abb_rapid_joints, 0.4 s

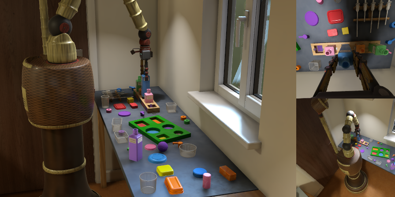R joints -15 29 34 89 0 27 20, 575 147 957, 1 0 -100, 10 100 1, 47. Torso joints 396. Camera -247 -2188 1633, 32 89 -32, 94 -34 0
MoveAbsJ [-14.9,29.4,34.0,89.2,0.4,26.6,20.2], vmax, fine, tool0;
g_MoveTo 46.6;
Set_torso [396.1];

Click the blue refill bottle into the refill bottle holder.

MoveAbsJ [-15.0,29.8,34.1,88.9,0.4,26.3,20.2], vmax, fine, tool0;
g_MoveTo 35.8;
